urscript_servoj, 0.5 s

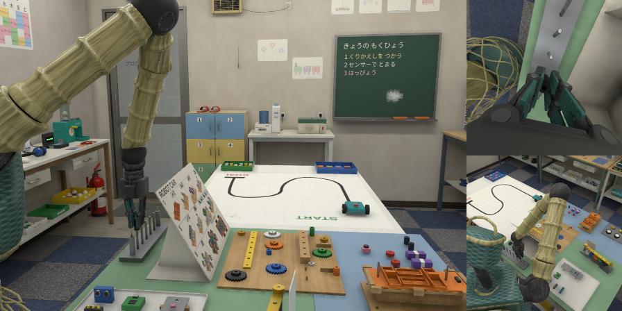R joints 134 21 29 135 -81 -35 43, 501 -116 857, 0 0 -100, 68 -73 0, 13. Torso joints 612. Base. Camera -64 -1298 1309, 63 76 -18, 77 -64 -1
servoj([2.3366, 0.3713, 0.5062, 2.3608, -1.4059, -0.6158, 0.7485])
rq_move(226)
set_torso([0.612])
set_base([0.000, 0.000, 0.0000])

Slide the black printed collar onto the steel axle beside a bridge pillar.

servoj([2.3291, 0.3642, 0.4998, 2.3596, -1.4208, -0.6066, 0.7614])
rq_move(255)
